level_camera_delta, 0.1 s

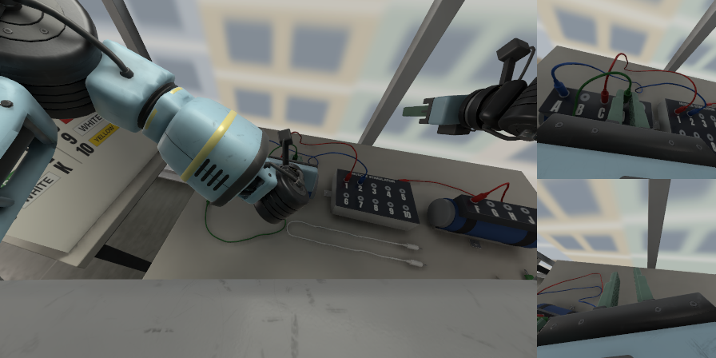R 349 249 379, -8 57 82, 100 1 9, 25. L 72 360 324, 25 49 84, 96 -1 -28, 12. Base. Head 0 54. Camera 1304, 0 81 59, 100 0 0

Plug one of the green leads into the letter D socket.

R500501501 L500512500499500500488 B500500500
